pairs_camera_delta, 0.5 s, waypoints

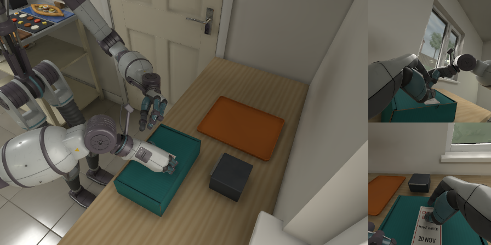R -56 125 802, 29 25 92, 79 48 -38, 15, tips 17 31 154, 24 77 155, 9 55 93. L -130 10 841, -24 89 -39, -67 14 72, 14, tips 22 -33 153, 23 -82 154, 9 -53 90. Base. Camera 783, 3 -68 -74

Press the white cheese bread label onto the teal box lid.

R: position x=-40 y=-26 z=+2 rotation rx=+0.0 ry=+0.6 rz=+0.2 grip=-6 thumb thumb_x=+4 thumb_y=+6 thumb_z=+0 index index_x=-1 index_y=+0 index_z=+0 middle middle_x=+0 middle_y=+0 middle_z=+0 | L: position x=+21 y=-60 z=+16 rotation rx=-0.4 ry=-0.4 rz=+0.2 grip=+24 thumb thumb_x=-1 thumb_y=+16 thumb_z=+0 index index_x=-2 index_y=-16 index_z=+0 middle middle_x=+0 middle_y=-1 middle_z=+2 | base forward=+0 left=+0 turn_left=+0.0
